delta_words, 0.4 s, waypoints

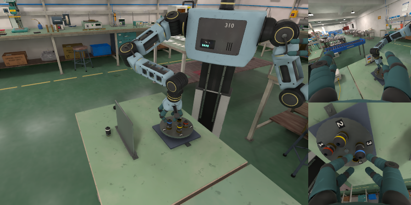R 82 494 696, -5 95 30, -99 0 -17, 28, tips 19 -22 131, 19 22 131, -19 21 131, -19 -21 131. L 452 120 513, -100 7 -2, -1 16 99, 112, tips 19 66 131, 19 -66 131, -19 -66 131, -19 66 131. Base. Camera 596, 1 51 86, 100 -2 0

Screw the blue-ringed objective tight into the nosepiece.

R left 12 near 10 ccw 58t500501500i500499500m500500500r500500500 L right 0 tipaway 0 B500500500
